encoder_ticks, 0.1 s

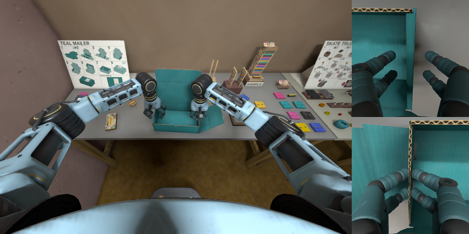R joints 57 23 -63 83 55 -101 -38, 510 -125 874, -1 -9 -100, 5 100 -9, 0, tips 18 -7 131, 19 8 129, -19 6 128, -19 -8 129. L joints 68 28 -78 81 73 -86 -43, 522 111 875, 0 -5 -100, 6 100 -5, 45, tips 19 30 131, 19 -31 131, -19 -31 131, -19 30 131. Torso joints 717. Base. Head 0 54. Camera 126 1 1407, 58 0 -81, 0 -100 0
2692,2315,1333,2989,2675,898,1616,0,18,-7,131,19,8,129,-19,6,128,-19,-8,129,2821,2366,1164,2965,2873,1068,1560,45,19,30,131,19,-31,131,-19,-31,131,-19,30,131,717,0,0,2048,2048,2666

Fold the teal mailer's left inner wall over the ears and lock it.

2689,2315,1331,2984,2673,903,1614,0,19,0,128,19,-2,125,-19,-3,124,-19,2,125,2855,2394,1187,2998,2918,1039,1560,45,19,30,131,19,-30,131,-19,-30,131,-19,31,131,717,0,0,2048,2047,2666
